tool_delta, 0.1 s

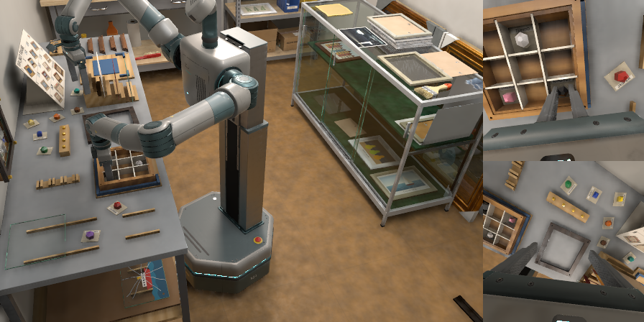R -668 936 1663, 0 100 0, -61 0 79, 128. L -499 1160 1315, 0 100 0, 31 0 -95, 25. Base. Camera 1190, 1 63 78, 100 -2 0

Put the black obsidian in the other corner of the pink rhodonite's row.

R500500500500500500500 L500501500500500500510
